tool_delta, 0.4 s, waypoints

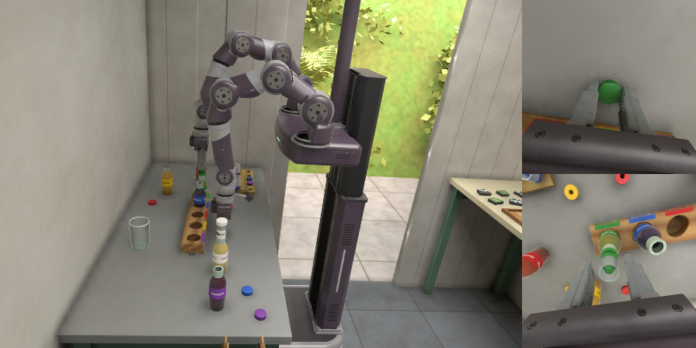R -192 570 1401, 0 100 1, 6 1 -100, 44. L -77 730 1177, 1 100 0, 7 0 -100, 32. Base. Camera 744, 3 39 92, 100 -8 0

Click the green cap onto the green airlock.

R501499481500500499500 L496493478500500500490 B500500500
